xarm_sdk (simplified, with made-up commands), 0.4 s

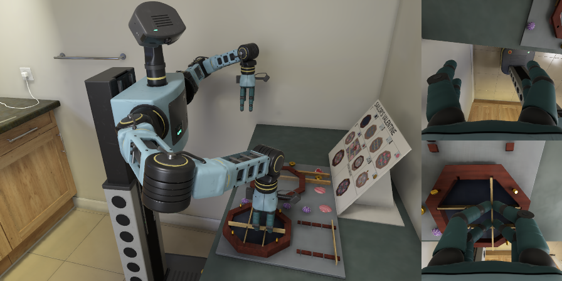R 410 -225 57, 0 0 -100, -10 -100 0, 0, tips 19 -6 130, 19 7 130, -19 8 130, -19 -6 131. L 319 360 221, 0 0 -100, 0 -100 0, 112, tips 19 66 131, 19 -66 131, -19 -66 131, -19 66 131. Base. Camera 403 -894 662, -18 88 -44, 98 18 -4
right.set_servo_cartesian([409.8, -225.1, 57.2, -179.8, 0.1, -5.7])
right.set_gripper_position(0)
right.move_thumb(18.6, -6.3, 130.0)
right.move_index(18.6, 7.2, 130.5)
right.move_middle(-18.6, 7.8, 130.2)
right.move_ring(-18.6, -5.8, 130.7)
left.set_servo_cartesian([319.4, 360.2, 221.2, -180.0, 0.2, 0.0])
left.set_gripper_position(850)
left.move_thumb(18.6, 66.1, 131.0)
left.move_index(18.6, -66.1, 131.1)
left.move_middle(-18.6, -66.1, 131.0)
left.move_ring(-18.6, 66.1, 131.0)
base.move(0.0, 0.0, 0.0)

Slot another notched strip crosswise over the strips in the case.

right.set_servo_cartesian([409.9, -225.0, 54.5, -179.8, 0.3, -6.2])
right.move_thumb(18.6, 4.5, 124.3)
right.move_index(18.6, -11.0, 120.5)
right.move_middle(-18.6, -10.0, 121.1)
right.move_ring(-18.6, 12.3, 120.6)
left.set_servo_cartesian([319.0, 360.4, 221.3, -179.9, 0.1, 0.0])
base.move(0.0, 0.1, 0.0)
